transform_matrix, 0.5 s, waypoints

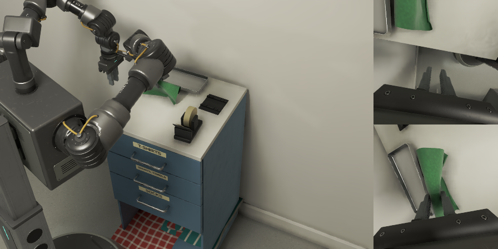R 624 63 73, 39 11 -91, -88 -26 -41, 26. L 509 215 64, 0 0 -100, -96 -27 0, 22. Base. Camera -454 -1250 1441, 50 53 -69, 71 -70 -2
right matrix: 0.281 -0.875 0.394 0.624 -0.960 -0.257 0.114 0.063 0.001 -0.410 -0.912 0.073; gripper: 0.026
left matrix: 0.274 -0.962 -0.005 0.509 -0.962 -0.274 -0.001 0.215 0.000 0.005 -1.000 0.064; gripper: 0.022
base: 0.000 0.000 0.000

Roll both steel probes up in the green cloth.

right matrix: 0.280 -0.938 0.205 0.575 -0.960 -0.273 0.063 0.048 -0.003 -0.215 -0.977 0.030; gripper: 0.024
left matrix: 0.275 -0.962 -0.003 0.538 -0.962 -0.275 0.000 0.223 -0.001 0.003 -1.000 0.062
